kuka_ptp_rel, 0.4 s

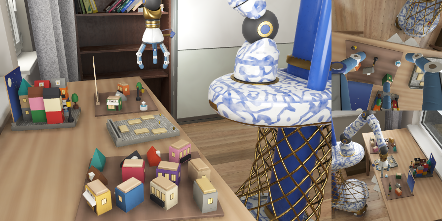R joints 16 35 -46 109 32 51 -148, 330 -339 179, -1 1 -100, 33 94 0, 96, tips 0 -60 147, 47 27 147, -47 27 147. Torso joints 531. Base. Camera 617 835 447, -26 -89 -37, -96 28 -1

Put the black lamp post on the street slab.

PTP_REL {A1 3.99, A2 14.89, A3 3.23, A4 -12.71, A5 8.97, A6 1.11, A7 10.23}
GRIP(65.0)
SET_thumb({thumb_x 0.0, thumb_y 10.2, thumb_z 0.0})
SET_index({index_x -11.8, index_y -7.2, index_z 0.0})
SET_middle({middle_x 12.8, middle_y -7.6, middle_z 0.0})
